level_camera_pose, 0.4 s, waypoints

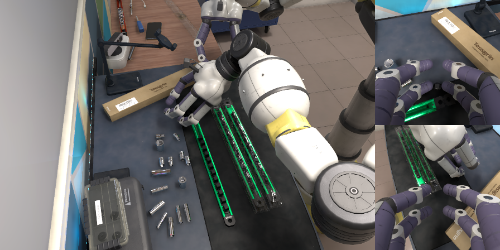R 90 659 873, -11 75 -65, -99 0 17, 26, tips 29 -26 235, 29 26 235, -29 26 235, -29 -26 235. L -55 729 712, -65 76 5, 8 0 100, 21, tips 29 24 235, 29 -23 234, -29 -24 234, -29 24 235. Camera 784, -2 75 66, 100 2 0
R523665468489575435401500517026t500500500i500500500m500500500r500500500 L486682428435576505508500600021t500500500i500500500m500500500r500500500

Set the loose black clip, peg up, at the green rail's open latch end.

L486683428435576505508500600017t500495500i500504500m500505500r500495500
